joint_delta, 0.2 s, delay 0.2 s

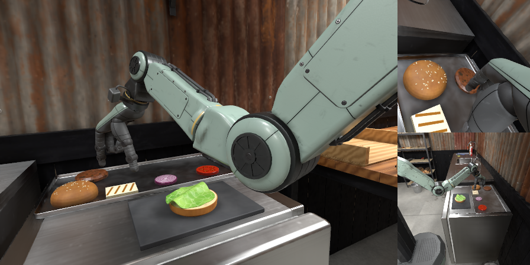R joints -12 36 85 11 -86 -16, 742 195 75, -2 0 -100, 87 50 -2, 71, tips 19 -5 149, 20 118 150, 8 52 89, -14 49 80. Torso joints 607. Camera 140 284 240, 86 -49 -16, -50 -86 -4

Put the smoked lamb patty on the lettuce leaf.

R480616273488625503499i500500500m500500500r500499500
